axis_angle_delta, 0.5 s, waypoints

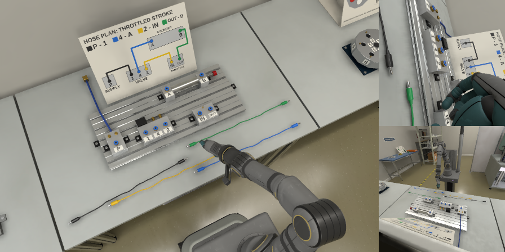R 457 -32 957, 25 -25 -94, 85 52 9, 13, tips 14 22 90, 14 58 91, 5 37 62. Camera 191 247 2048, 32 -21 -92, -44 -89 4

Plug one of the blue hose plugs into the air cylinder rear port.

position: -2.3 3.2 -4.7; rotation: 0.75 0.30 -0.59 36.1; gripper: 1.3; thumb: 0.0 0.0 -0.1; index: -0.1 0.0 0.0; middle: 0.0 0.0 0.0
